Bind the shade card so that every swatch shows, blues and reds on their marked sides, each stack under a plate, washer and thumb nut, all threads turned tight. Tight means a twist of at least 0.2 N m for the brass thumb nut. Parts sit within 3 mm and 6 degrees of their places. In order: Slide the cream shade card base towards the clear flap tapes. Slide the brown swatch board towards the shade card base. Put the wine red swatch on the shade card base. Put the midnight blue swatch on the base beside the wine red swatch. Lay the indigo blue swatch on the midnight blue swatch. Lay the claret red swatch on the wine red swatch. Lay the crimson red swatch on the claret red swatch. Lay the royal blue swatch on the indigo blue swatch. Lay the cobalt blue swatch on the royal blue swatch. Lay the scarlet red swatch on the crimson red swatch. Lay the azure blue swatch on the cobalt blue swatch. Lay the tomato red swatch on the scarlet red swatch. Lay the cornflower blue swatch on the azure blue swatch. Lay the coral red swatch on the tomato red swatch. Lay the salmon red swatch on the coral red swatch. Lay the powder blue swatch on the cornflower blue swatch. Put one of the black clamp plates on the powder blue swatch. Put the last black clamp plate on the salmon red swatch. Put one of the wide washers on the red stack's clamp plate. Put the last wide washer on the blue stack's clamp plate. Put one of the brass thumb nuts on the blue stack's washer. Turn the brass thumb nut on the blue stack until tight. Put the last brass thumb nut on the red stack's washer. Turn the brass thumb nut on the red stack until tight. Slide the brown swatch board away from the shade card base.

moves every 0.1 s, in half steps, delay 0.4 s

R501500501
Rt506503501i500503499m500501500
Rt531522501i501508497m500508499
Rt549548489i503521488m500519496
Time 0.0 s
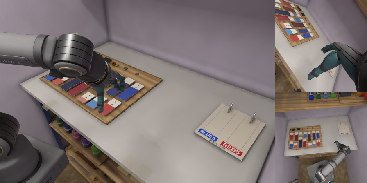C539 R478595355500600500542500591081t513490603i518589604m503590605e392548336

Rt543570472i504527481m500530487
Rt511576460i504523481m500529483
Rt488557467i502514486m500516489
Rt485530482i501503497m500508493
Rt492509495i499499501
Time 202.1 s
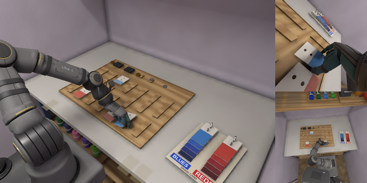C539 R478662395508599507576499435039t513504605i512575606m506536563e398571372

Rt500503500i500496500
Rt500503500i500496500
Rt500503500
Rt501500500i500499500
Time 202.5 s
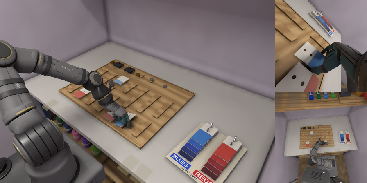C539 R478662395508599507576499435035t513507605i513572606m506536563e398571372

Rt501506499i501494499m500500499
Rt501512499i501488499m500500497
Rt500516498i501484498
Rt499498500i499505500m500500501
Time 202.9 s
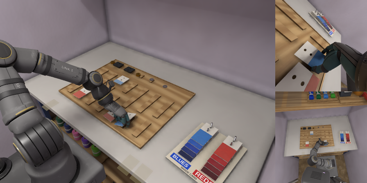C539 R478662395508599507576499435031t513509605i513568606m506536563e398571372

Rt499494500i499508500
Rt499493500i500510500
Ri500504500
Rt500499500i500500501
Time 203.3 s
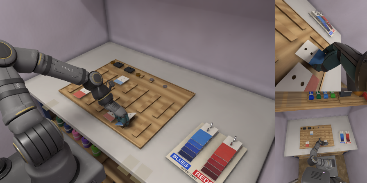C539 R478662395508599507576499435019t513516604i513560605m506536560e398571372

Ri500498500
hold
hold
Rt500498500i500503500
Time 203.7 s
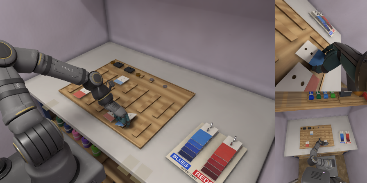C539 R478662395508599507576499435030t512510604i513569605m506536563e398571372

Rt500493500i500508500
hold
hold
hold
hold
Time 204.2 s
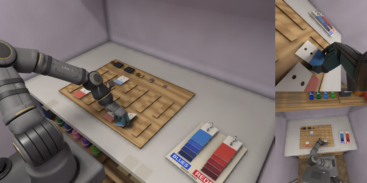C539 R478662395508599507576499435029t513510604i513568605m506536563e398571372

hold
R503492500
R503484500
R503472500
R501466499e506478477
R501472499e506480480
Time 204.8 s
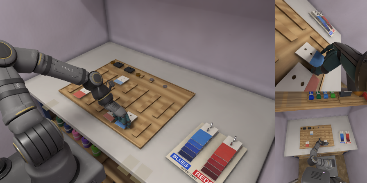C539 R478662395508599507576499435039t512504604i513575605m506536563e398571372

Re504486487
hold
hold
hold
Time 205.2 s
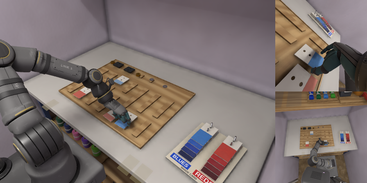C539 R478659395508599507576499435039t512504604i513575605m506536563e398569370

R501478499
R501460499
R501448501501500501500
R503452500
R501476501
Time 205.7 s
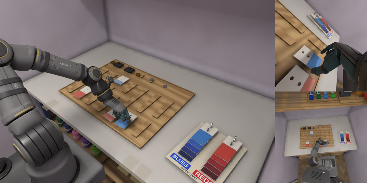C539 R478657395508599507576499435039t512504604i513575605m506536563e399567369

R501502499
R500530500
R501544499
R501544499
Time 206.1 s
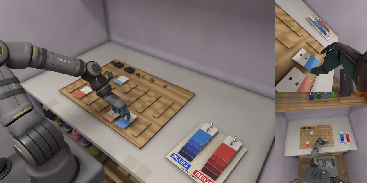C539 R478650395508599508576499435039t512504604i513575605m506536563e399565365

R503532500
R501518501
hold
hold
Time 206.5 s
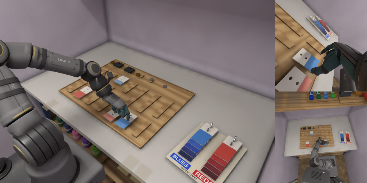C539 R478652395507599507576499435039t512504604i513575605m506536563e399566366

hold
hold
hold
hold
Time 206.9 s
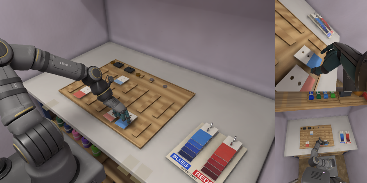C539 R478656395507599507576499435039t512504604i513575605m506536563e399567369

R507502499500496500500
R511504497500494500500
R511510497
R507516499500496500500
R504520499
R501524499
R501520499
R501518499
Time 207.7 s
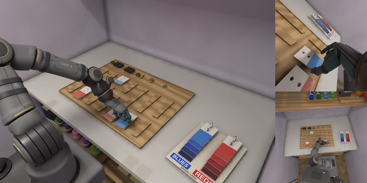C539 R479657395507599508578499437039t512504604i513575605m506536563e400567369

hold
hold
hold
hold
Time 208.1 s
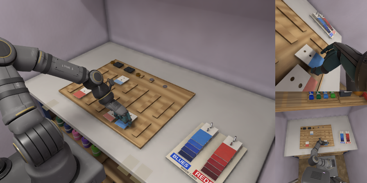C539 R479660395507599508578499438039t512504604i513575605m506536563e400569371

Rt500505500i500496500
Rt500507500i500494500
Ri500494500
hold
Rt501508500i501491500m500500498
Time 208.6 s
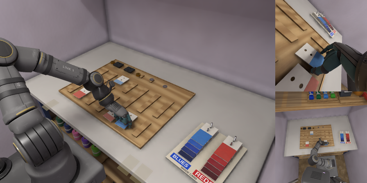C539 R479662395507599508578499438039t512504604i513575605m506536563e400569372

Rt501514499i501485499m500500497
Rt501516499i501484499
Rt501517498i501484498m500500497
Rm500500497
hold
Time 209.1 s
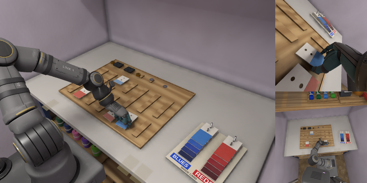C539 R479662395507599508578499438033t513508604i513570605m506536562e400569372

Rm500500497
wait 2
R504478499m500500498
R511456497
R528430494500502500500
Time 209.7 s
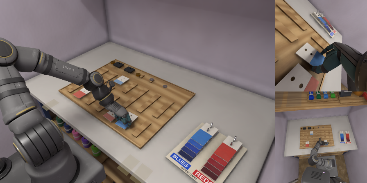C539 R479662395507599508578499438032t513509604i513570605m506536556e400569372

R551420486500504500500m500501499
R583428478501506499500
R612446470501506499500
R633468465501506499500
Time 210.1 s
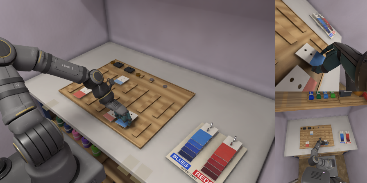C539 R480658395507599508578499438032t513509604i513570605m506536554e400568370

R643484464501506499500
R645494461501506499500
R647498460501506499500
R648500461503506497500
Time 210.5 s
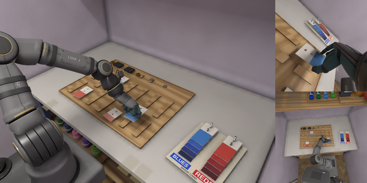C539 R492647392508599508576499435032t513509604i513570605m506537553e405564369

R648500461503506497500
R648502461501506496500
R647502460503506497500
R643504461501506499500
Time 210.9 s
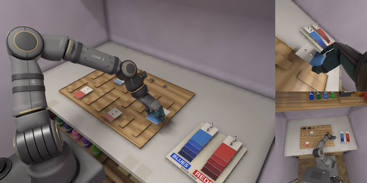C539 R514646386508599508574500433032t513509604i513570605m506537553e420564376

R637504464503506497500
R617506470
R592510478
R558514487501502499500
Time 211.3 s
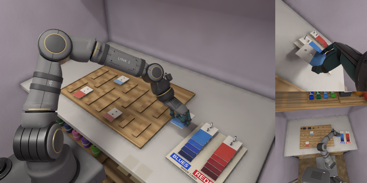C539 R537646380510599509572499430032t513509604i513570605m506537553e439568380

R528518494
R511516497
R503512500
R500508500
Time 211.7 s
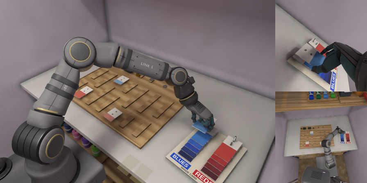C539 R555647375511599509570499429032t513509604i513570605m506537553e455574380

hold
hold
hold
hold
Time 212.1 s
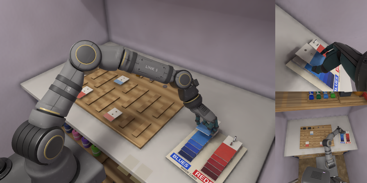C539 R558649375511599509570499428032t513509604i513570605m506537553e459577380

hold
hold
Rt500516498m500501499
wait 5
R500500500500504500500
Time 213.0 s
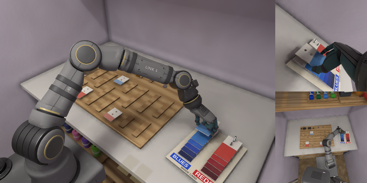C539 R557650375511599509570499428033t512509604i513570605m506538553e459577380

R499502501500506500500
R499506501501506501500
R500508500
R500510500
R501510499500502500500
R501508499
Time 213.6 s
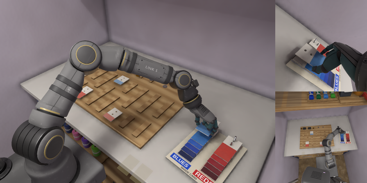C539 R557650375511599509568499427033t512509604i513570605m506538552e459577380

R500506497
R500504497
R499504499
R499504501
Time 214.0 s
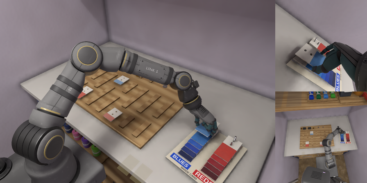C539 R557652375511599510567500426033t512509604i513570605m506538552e459578381

R499506501
hold
R501504499
R501504499
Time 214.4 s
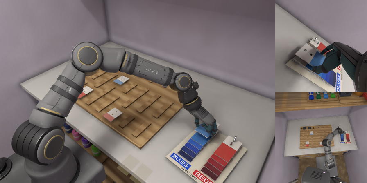C539 R557652375511599509567500426033t512509604i513570605m506538552e459578381

R501504499
hold
hold
hold
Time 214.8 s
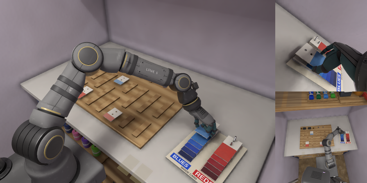C539 R557653375511599509567500426033t512509604i512570605m506538552e459579381

R501504499
R503508500
R503518500
R501524501
R500526500
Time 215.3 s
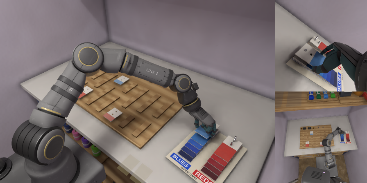C539 R557654375511599509567500426033t512509604i512570605m506538552e460579381

R499524499
R500516500
R500508500
hold
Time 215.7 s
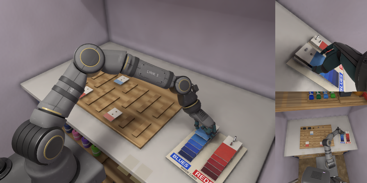C539 R557656375511599509567500426033t512509604i512570605m506538552e460580382

hold
Rt501512499i501488499
Rt500504500i500496500
Rt500499500i500501500
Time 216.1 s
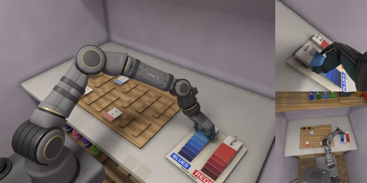C539 R557659375511599509567500426033t512509604i513570605m506538552e461582382

Rt500499500i500501500
Rt500498500i500502500
Rt500498500i500502500
Rt500494500i500505500m500499501
Ri500505500m500499505
Rt501496500m500498506
Rm500499506
R500496500m500500505
R496478501m500500504
R487458507
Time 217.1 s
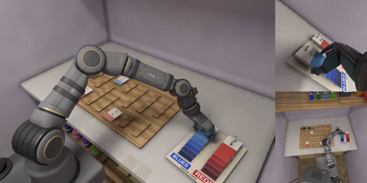C539 R557659375511599509567500426042t512502604i512576605m506537554e461582382

R462442519500498500500
R434438533
R404450549501496499500
R384468560
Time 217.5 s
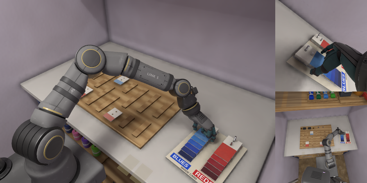C539 R557658375511599509567500426044t513501604i512577605m506537561e461581382

R372484567501496499500
R367494569
R365498569501496499500
R365500569
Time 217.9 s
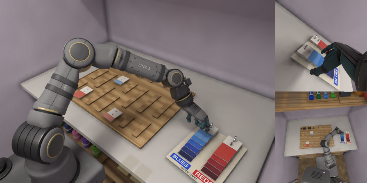C539 R549650379511599510568500426044t513501604i512577605m506536562e452575382

R365500569501496499500
R366500567
R366502567500496500500
R365502569500496500500
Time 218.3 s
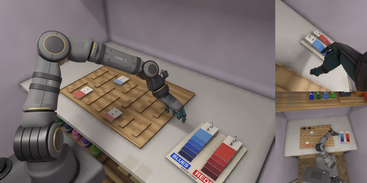C539 R529648390512599511569499428044t513501604i512577605m506536562e434570383

R366500570501496499500
R366500570501496499500
R367500569
R367500569501496501500
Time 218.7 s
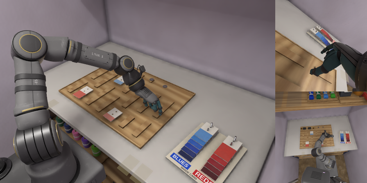C539 R507648401513598512571499429044t513501604i512577605m506536562e417569380

R367500569501496501500
R366500570503496500500
R365500569501496499500
R365500569501496499500
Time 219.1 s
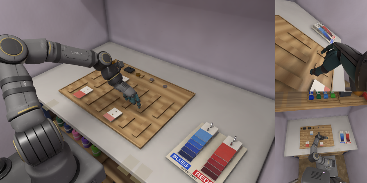C539 R486648412514598513572499431044t513501604i512577605m506536562e404570376

R367500569
R367500569503496500500
R367502569503496500500
R367504569
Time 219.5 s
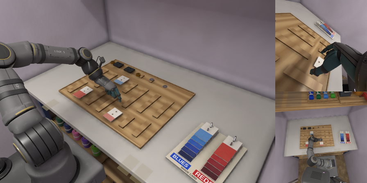C539 R465648423515598514573499432044t513501604i512577605m506536562e396573372

R373514566500496500500
R382524560500496500500
R408538547
R437546533
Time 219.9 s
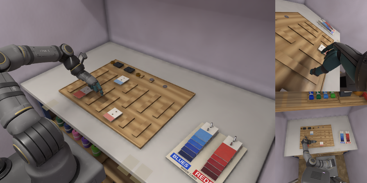C539 R444648433515598515575499434044t513501604i512577605m506536562e391577372

R468540519
R484530507501498501500
hold
R500508500
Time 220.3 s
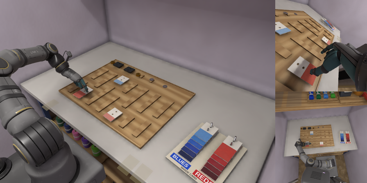C539 R424651443516598516576498435044t513501604i512577605m506536562e388585375

hold
hold
hold
hold
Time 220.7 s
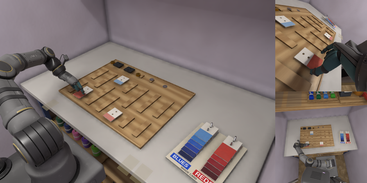C539 R420656445515597516577499436044t513501604i512577605m506536562e387589377

hold
R503498500
hold
hold
R503498500
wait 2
R504508499500502500500
R504516499
R504524499
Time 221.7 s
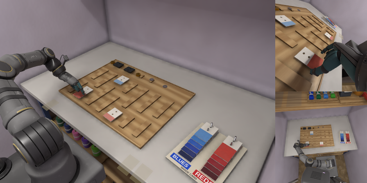C539 R420657446515597517577499436044t513501604i512577605m506536562e387589377

R503524500
R501522499
R501516499
R501510499
hold
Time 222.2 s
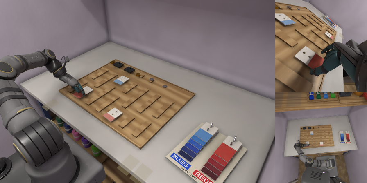C539 R420659445515597516576499435044t513501604i512577605m506536562e387590378

hold
hold
Rt500503500i500497500
Rt500509500i500495500
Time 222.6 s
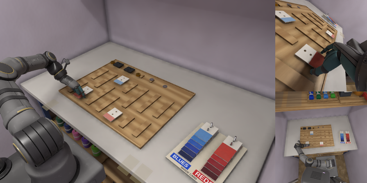C539 R420662445515597516576499435044t513501604i512577605m506536562e387592378

Rt500505500i500495500
Rt500504500i500495500
Rt500503500i500495500
Ri500495500
Rt500502500i500497500
Rt500508500i501491500m500500498
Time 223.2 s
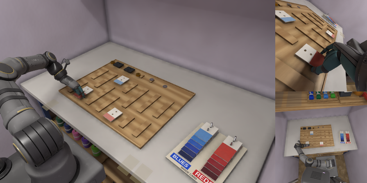C539 R420662445515597516576499435035t513507604i512572605m506536562e387592378

Rt501514499i502486499m500500497
Rt501515499i502485499
Rt501517498i501484498m500500497
Rm500500497
hold
Rm500500497
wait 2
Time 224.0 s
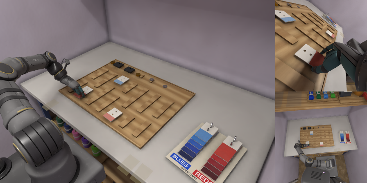C539 R420662445515597516576499435032t513508605i513569605m506536559e387592378

R504478499m500500498
R510454496
R528428486
R549418473500502500500
R578428456m500501499e505440463
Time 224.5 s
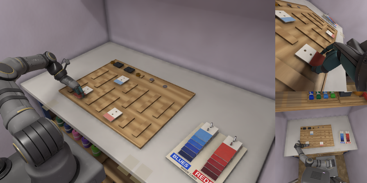C539 R420662445515597516576499435032t513508604i512569605m506536555e387592378

R602446440e507442462
R620470430501502499500
R628484424
R633494423501504499500
